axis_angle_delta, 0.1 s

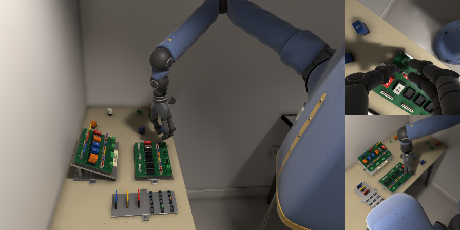R 653 -248 88, -5 -11 -99, -85 52 -1, 24, tips 0 -24 176, 15 22 178, -15 22 178. Base. Camera 312 745 748, 25 -84 -47, -94 -32 7

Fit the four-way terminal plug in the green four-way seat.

position: 1.6 -2.7 -0.4; rotation: -0.02 -0.13 -0.99 19.1; gripper: 2.4; thumb: 0.0 0.0 0.0; index: 0.0 0.0 0.0; middle: 0.0 0.0 0.0
base: 0.0 0.0 0.0
